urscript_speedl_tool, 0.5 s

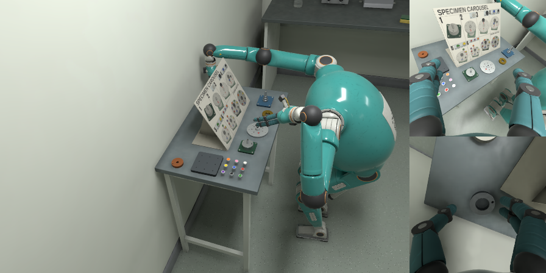R -44 1099 1640, 0 100 -2, 18 -2 -98, 79, tips 0 -48 146, 12 47 146, -12 48 147. L 203 845 1039, -42 52 74, 84 -9 53, 126, tips 0 75 145, 12 -74 147, -12 -74 147. Base. Camera 1143, -6 67 74, 100 8 0

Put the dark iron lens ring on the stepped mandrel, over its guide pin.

speedl(in_tool([-0.011, 0.015, 0.001, 0.00, 0.00, 0.26]), a=5) # right
rq_move(95) # right
set_thumb([0.000, 0.000, 0.000]) # right
set_index([0.000, 0.000, 0.000]) # right
set_middle([0.000, 0.000, 0.000]) # right
speedl(in_tool([0.000, 0.000, 0.000, 0.00, 0.00, 0.00]), a=5) # left
rq_move(0) # left
set_thumb([0.000, 0.000, 0.000]) # left
set_index([0.000, 0.000, 0.000]) # left
set_middle([0.000, 0.000, 0.000]) # left
set_base([0.000, 0.000, 0.000])
